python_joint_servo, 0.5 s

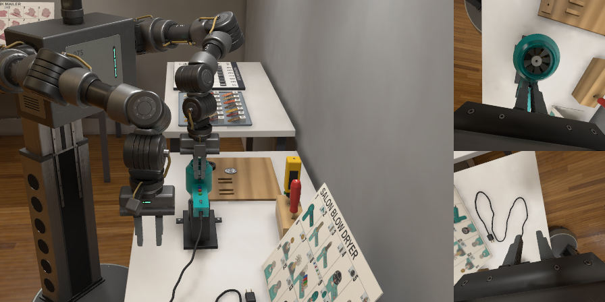R joints 106 21 -131 49 -72 34 -11, 669 -366 252, 0 0 -100, -78 -62 0, 29. L joints 103 0 -113 90 -67 13 128, 512 19 197, 0 0 -100, 78 62 0, 7. Torso joints 781. Base. Camera 1314 -1043 900, -50 75 -43, 82 56 2
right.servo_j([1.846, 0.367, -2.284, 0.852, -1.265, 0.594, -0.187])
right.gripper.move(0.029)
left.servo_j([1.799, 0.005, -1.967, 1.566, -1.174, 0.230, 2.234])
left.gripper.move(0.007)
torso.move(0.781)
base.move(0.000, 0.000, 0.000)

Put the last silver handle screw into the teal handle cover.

right.servo_j([1.845, 0.365, -2.286, 0.848, -1.265, 0.596, -0.189])
left.servo_j([1.785, 0.003, -1.972, 1.563, -1.170, 0.218, 2.234])
left.gripper.move(0.000)
